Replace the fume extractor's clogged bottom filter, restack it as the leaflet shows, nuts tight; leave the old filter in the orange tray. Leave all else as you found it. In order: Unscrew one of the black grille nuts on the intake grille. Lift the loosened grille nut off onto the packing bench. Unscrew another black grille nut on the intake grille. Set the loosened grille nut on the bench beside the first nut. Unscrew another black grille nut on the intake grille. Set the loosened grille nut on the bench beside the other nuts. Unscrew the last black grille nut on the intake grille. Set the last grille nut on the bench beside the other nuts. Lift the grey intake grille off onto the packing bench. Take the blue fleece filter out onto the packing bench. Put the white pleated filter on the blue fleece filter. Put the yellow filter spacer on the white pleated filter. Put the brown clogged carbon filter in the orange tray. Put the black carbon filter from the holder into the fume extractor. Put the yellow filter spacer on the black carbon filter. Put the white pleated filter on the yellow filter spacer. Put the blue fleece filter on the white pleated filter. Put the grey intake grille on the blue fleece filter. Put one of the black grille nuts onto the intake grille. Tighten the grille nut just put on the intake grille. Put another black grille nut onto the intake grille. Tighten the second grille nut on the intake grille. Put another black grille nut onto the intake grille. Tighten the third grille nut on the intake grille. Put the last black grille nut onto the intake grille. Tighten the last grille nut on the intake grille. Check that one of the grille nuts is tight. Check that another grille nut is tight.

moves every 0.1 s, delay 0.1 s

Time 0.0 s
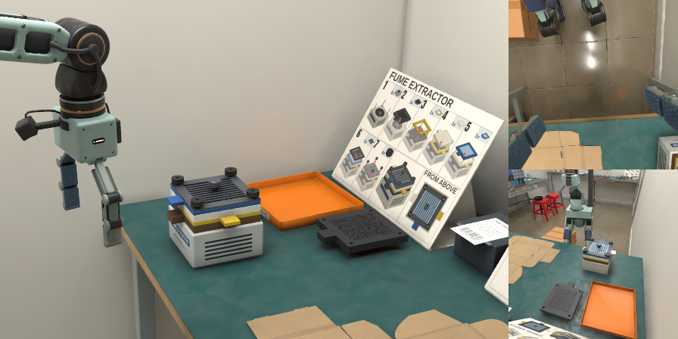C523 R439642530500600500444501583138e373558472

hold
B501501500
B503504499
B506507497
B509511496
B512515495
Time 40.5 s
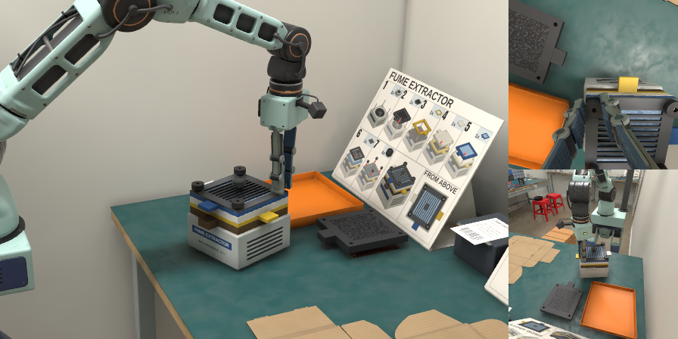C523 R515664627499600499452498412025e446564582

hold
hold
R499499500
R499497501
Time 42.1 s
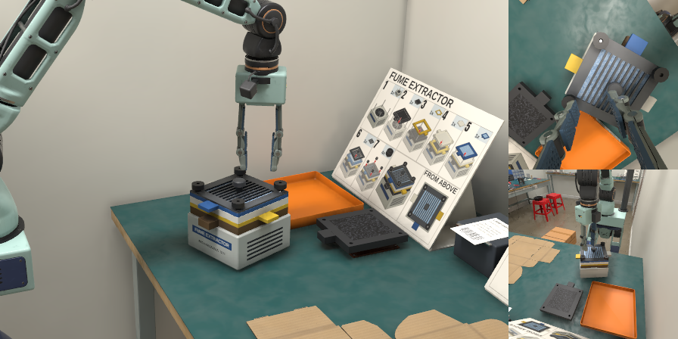C523 R502653627499600501401499513046e431552585

R484503501500540500500
R485509500500530500500
R489511500500517500500
R496510500500506500500
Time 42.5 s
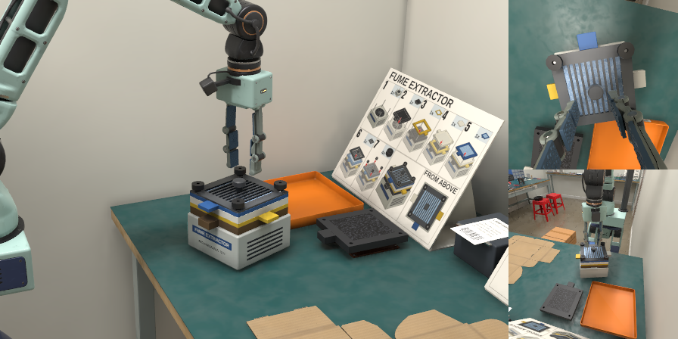C523 R494655628500600501426500567046e424549587

R500507500
R500503500
hold
hold
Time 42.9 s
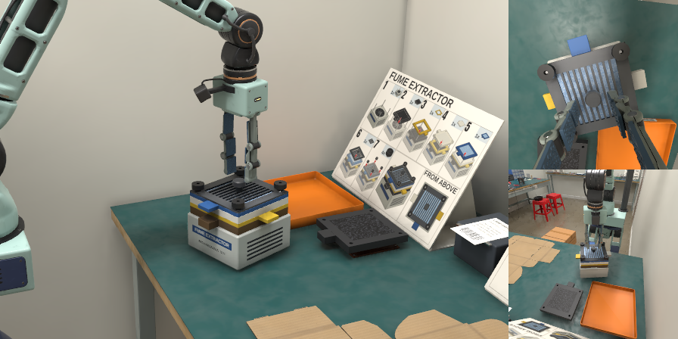C523 R493658627501600501430500571046e424549588

R500501500
R500507500
R500514500
R500514499499500500500
R500510499
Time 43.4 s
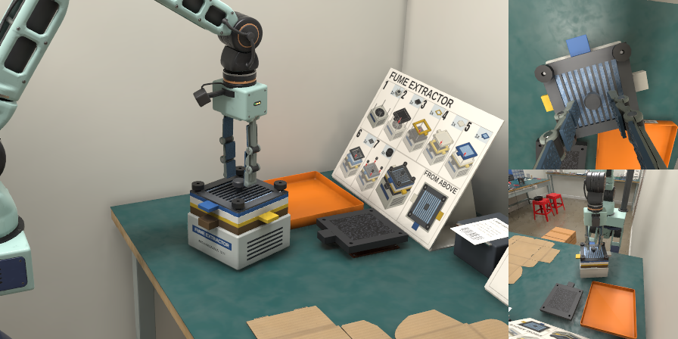C523 R493661627500600501430499571046e425550588

R500505500
R500502500
hold
R500500500500500500466
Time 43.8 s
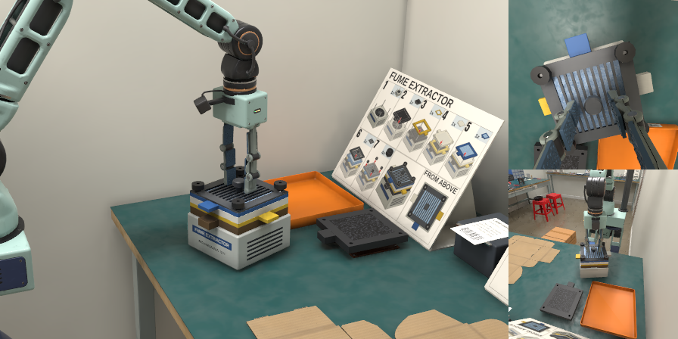C523 R493664627501600500430500571046e426550589

hold
hold
hold
hold
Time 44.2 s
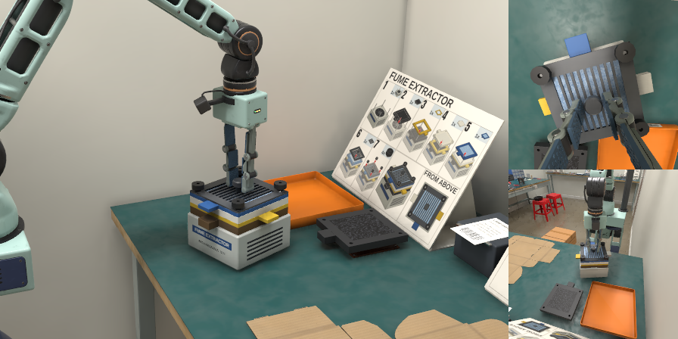C523 R493664628500600500430500571025e426550589

hold
R500499499
R500497499
R500495499
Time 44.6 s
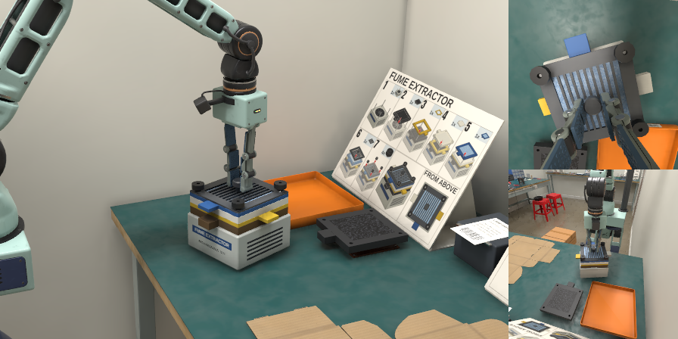C523 R493664628500600500430500571024e426550589

R500492499
R500489499
hold
hold
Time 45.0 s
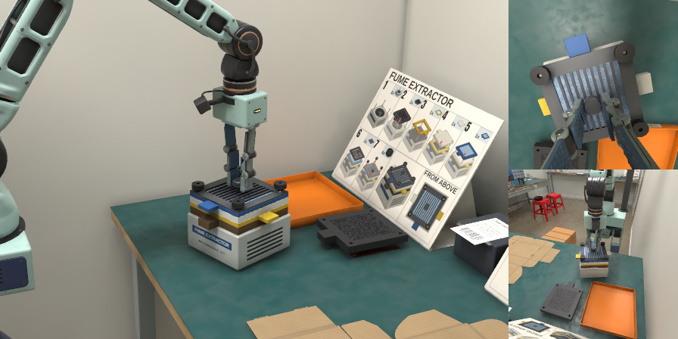C523 R493664627500600500430500571024e426550589

hold
R496489499500504500500
R492489499500507500500
R488489501501509500500
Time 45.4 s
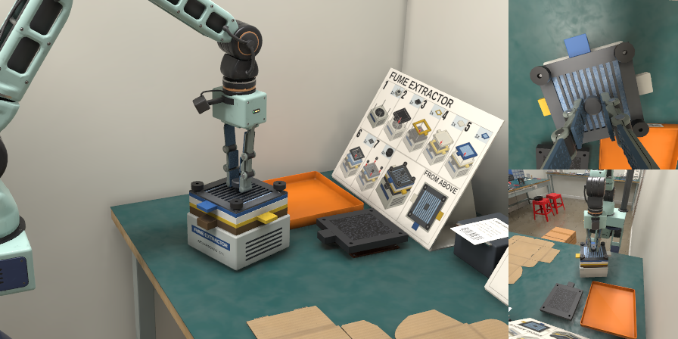C523 R492663627500600500433500574024e426550589

R486490502501510500500
R486490502501510500500
R486490502501510500500
R486491502501511500500
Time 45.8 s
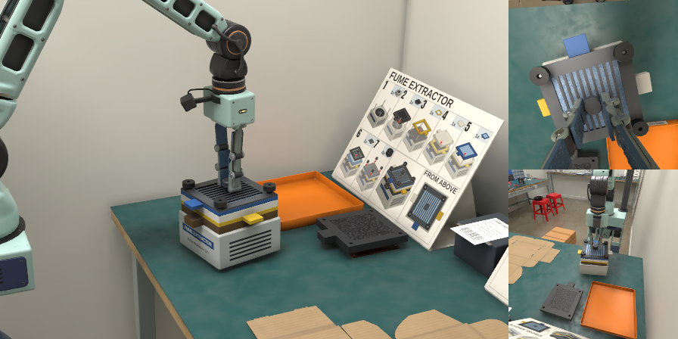C523 R487663626501600500444501583024e422548588

R486491502501511500500
R487491502501509501500
R489491502501508501500
R493490502501505500500
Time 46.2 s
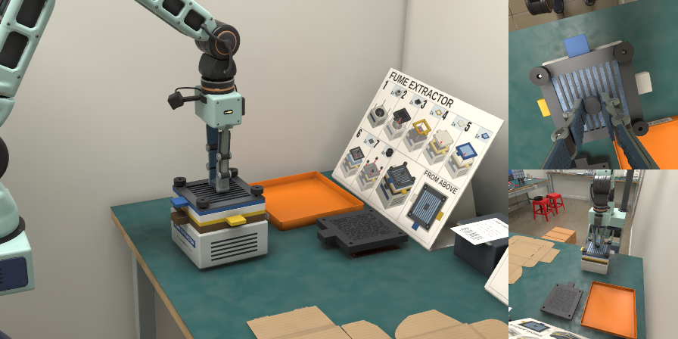C523 R482663626500600500457500590024e418546588

R497491503
R499493503
R500496503
R500499503
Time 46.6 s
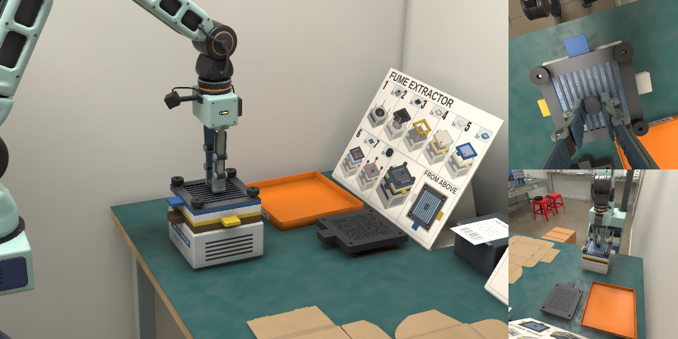C523 R481663626500600500460500592024e417545588

R499500504
R499501504
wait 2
R500500501500500500500
hold
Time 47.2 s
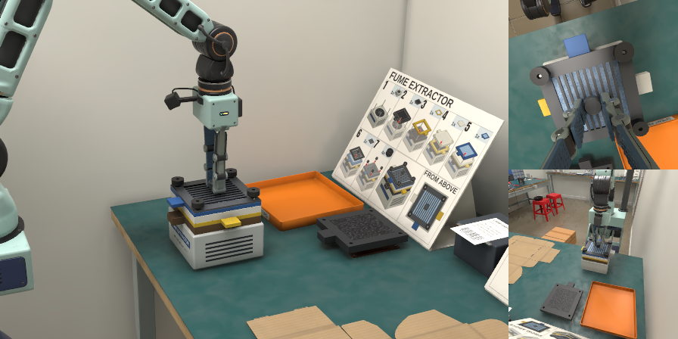C523 R481663626500600501460499592024e418546588

hold
hold
R500500500
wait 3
R500500500500500500521
hold
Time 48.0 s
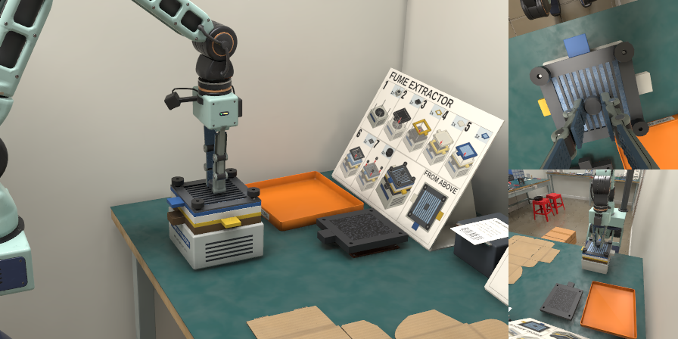C523 R481663626500600501460499592024e417546588

hold
hold
R500499500
R499497502
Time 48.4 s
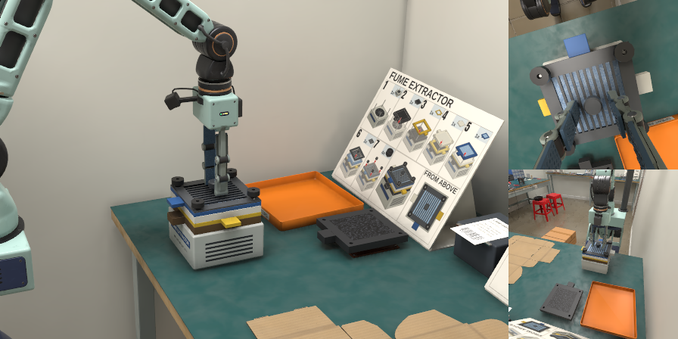C523 R481664626500600501460499592046e417546588

R499493504
R499488503
R502484500
R510481496500503500500
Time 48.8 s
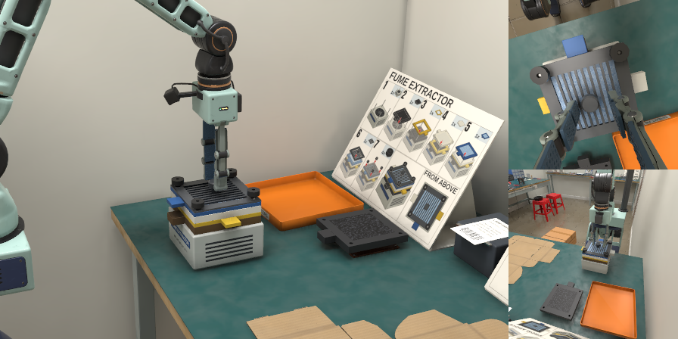C523 R481661627500600501460500592046e416545587

R521482491500507500500
R533487485500512500500
R540494482500514500500
R533505486500510500500
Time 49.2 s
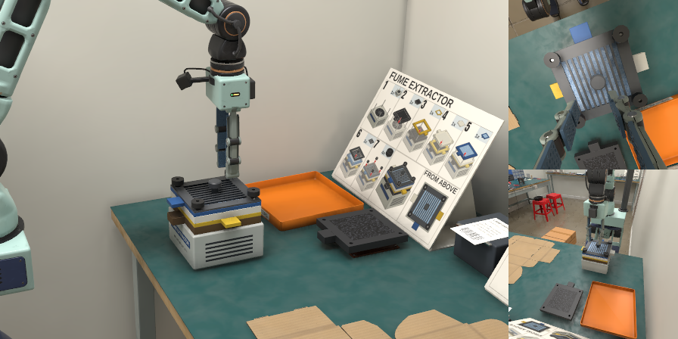C523 R490653623501600501470500595046e418546587

R523512490500506500500
R511512496
R503508499
R500504500
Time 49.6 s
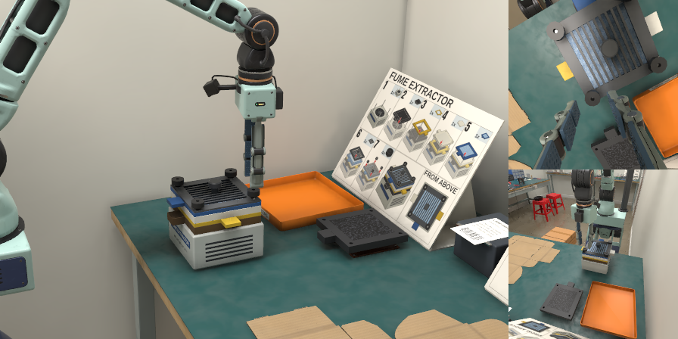C523 R500657618499600501480499598046e426550588

hold
hold
R500501500
R500507500
R499513500
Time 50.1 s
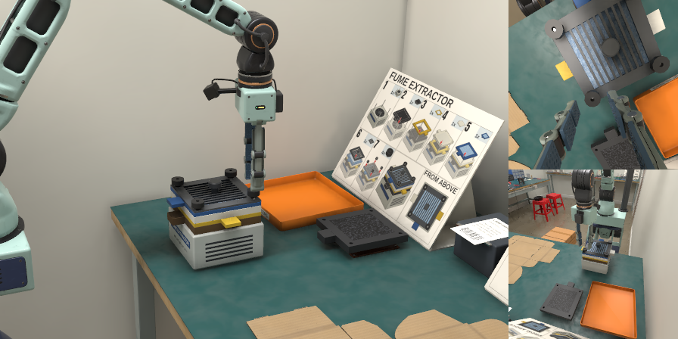C523 R500658618500600501480499598046e426550588

R499513500
R500509500
R500505500
hold
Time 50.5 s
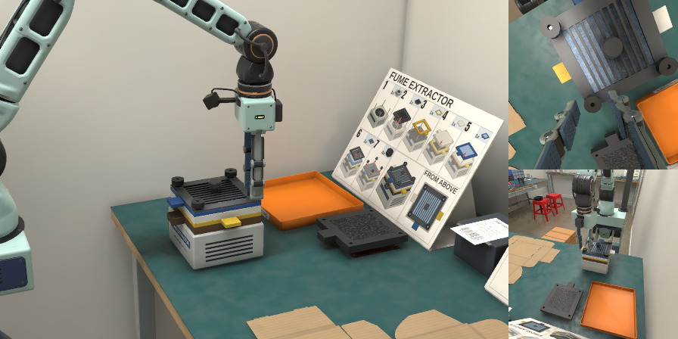C523 R500663618500600501480499598046e428551589

hold
R500500500500500500471
hold
hold
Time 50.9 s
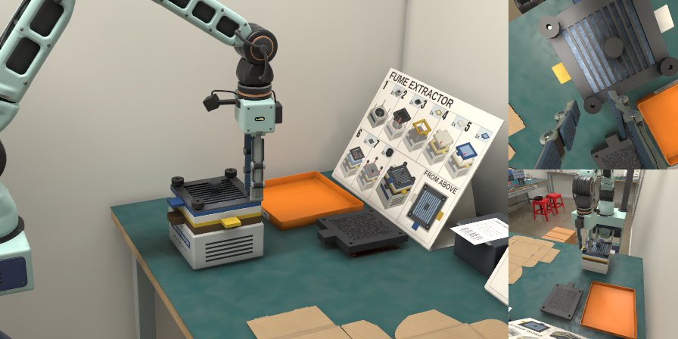C523 R500663618500600501480499598043e428551589

hold
hold
hold
R500499500500497500500
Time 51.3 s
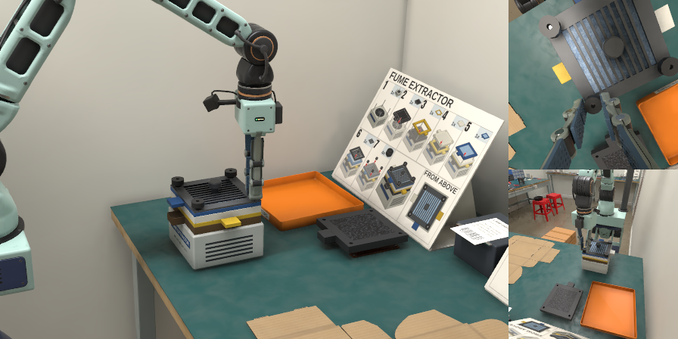C523 R500663618500600501480499598025e428551589

R500499500500477500500
R500500500500456499500
R500500500500447499500
R500500500499445500500
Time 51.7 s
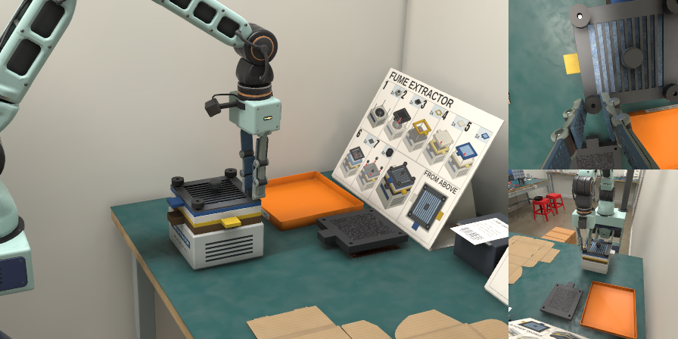C523 R500663618500600501439500579025e429551587

R500500500499446500500
R500500499500446499500
R500500499500445499500
R500500500500445500500
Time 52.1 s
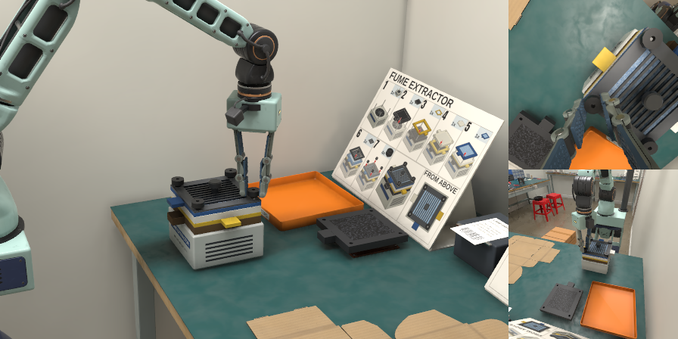C523 R500663618501600501400500508025e431552582

R500500499499446500500
R500500499500445500500
R500499499500445500500
R501499499500445500500
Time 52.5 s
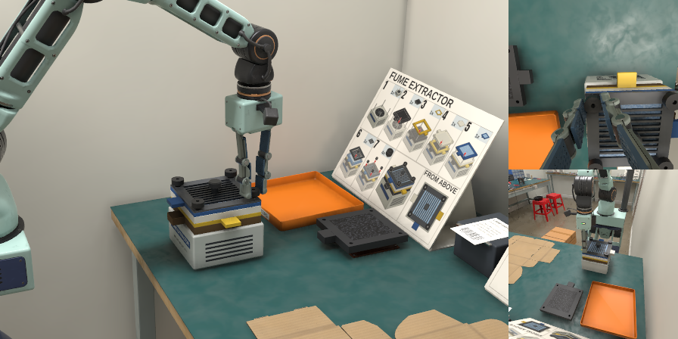C523 R500663618500600501427501432025e433552577

R500499499500445500500
R500499499500449500500
R501498499500469500500
R500496500500489500500
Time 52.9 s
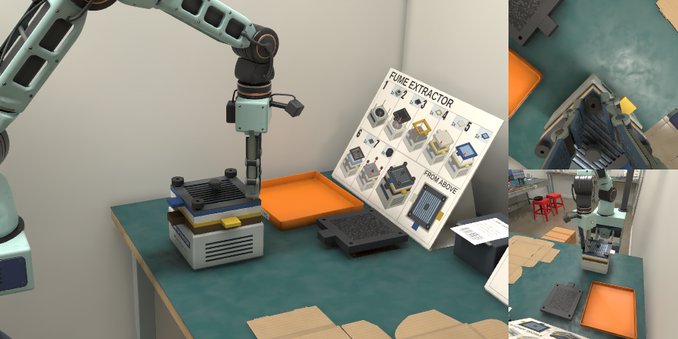C523 R500662618500600501495501400025e436554572

hold
hold
hold
hold
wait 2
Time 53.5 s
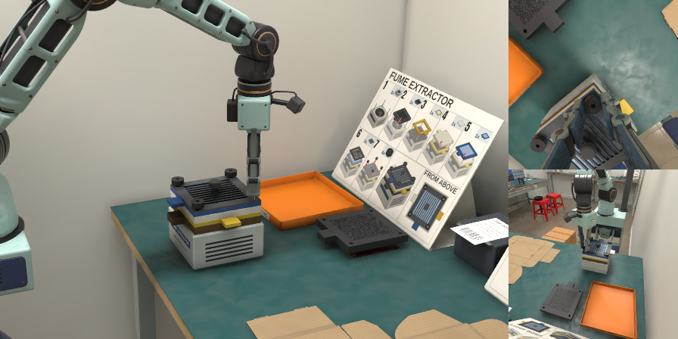C523 R500661618500600501499501400025e436554571

R500500501
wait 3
R500496500
R501492501500501500500
R509491506500507500500
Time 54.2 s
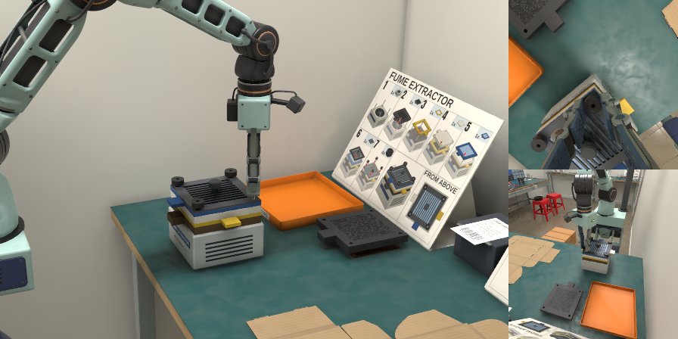C523 R500661618500600501499501400025e435554571

R518495512500514500500
R529507519500525500500
R533520522500533500500
R528536519500538500500
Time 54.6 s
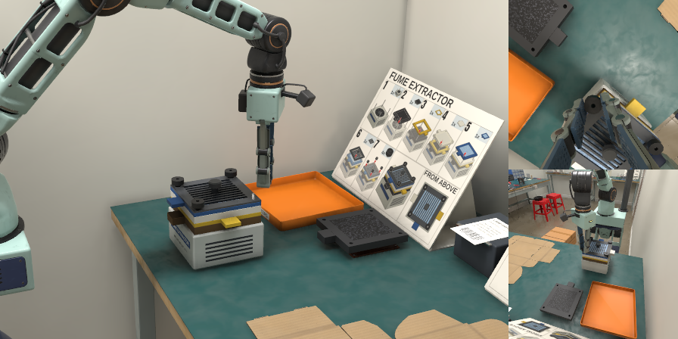C523 R508659623500600501477501403025e441558575

R519547512500539499500
R510551506500539498500
R504553502500538498500
R500548500500531499500
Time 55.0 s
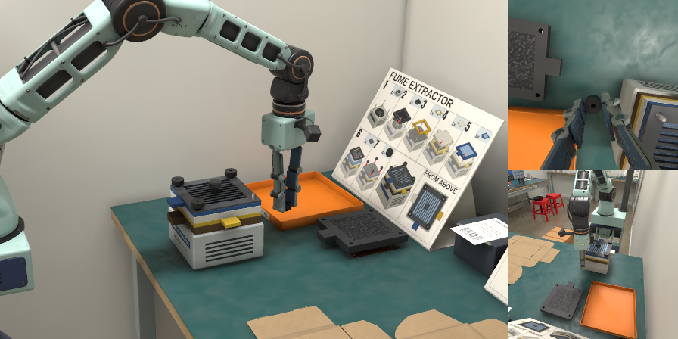C523 R517678629499600500427500432025e451570585

R500537499500520499500
R500524499500510499500
R500514500
hold
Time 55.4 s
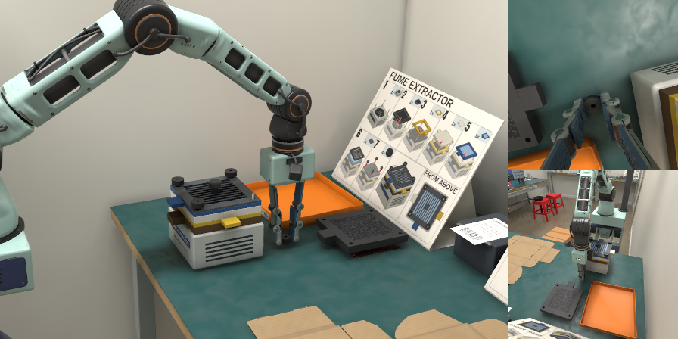C523 R517695629500600500409500460025e454577590

R500501500
hold
hold
R500501500500500500521
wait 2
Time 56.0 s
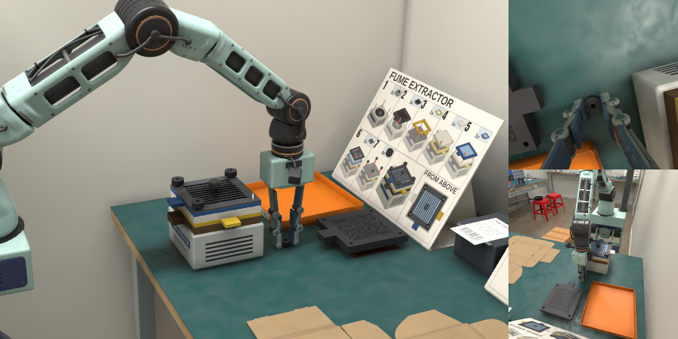C523 R517696629501600500408501460026e455577590

hold
hold
hold
R500496500
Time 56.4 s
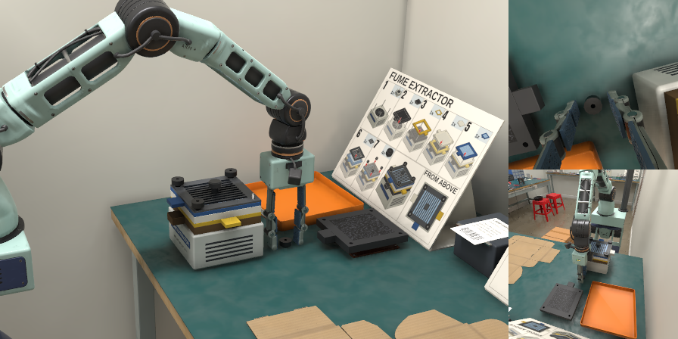C523 R517696629501600500408501460046e455577590

R500488500
R500479500500508500500
R499471500500523500500
R499465500500537500500
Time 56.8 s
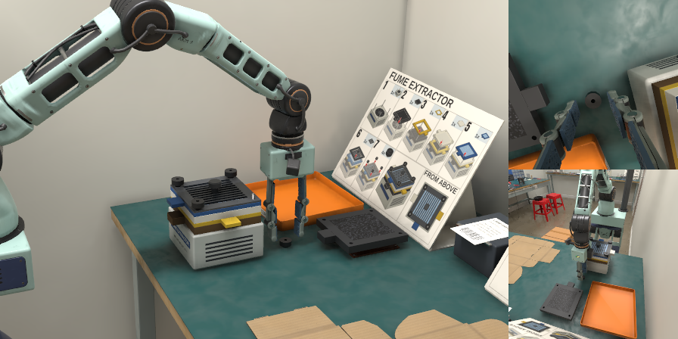C523 R517690629501600500405501469046e453575590

R500464500500545501500
R499464501501550500500
R497465501501550500500
R492465501500551500500
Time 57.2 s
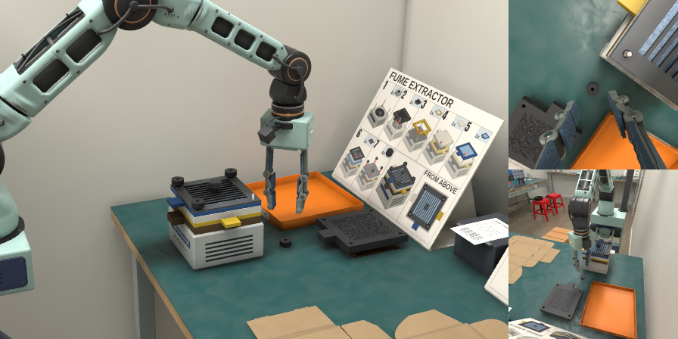C523 R516674629501600501407501537046e446567592

R487467501500551501500
R480471501500551501500
R474476501500551501500
R469482502500551501500
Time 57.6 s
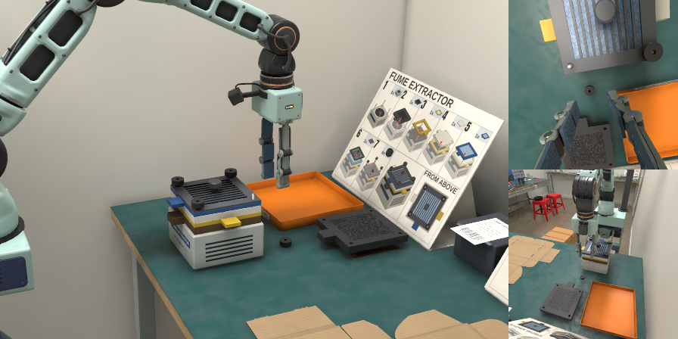C523 R509660629501600500461500592046e436559595

R468488502500550501500
R466491502500550501500
R465492503500551501500
R465493503500551501500
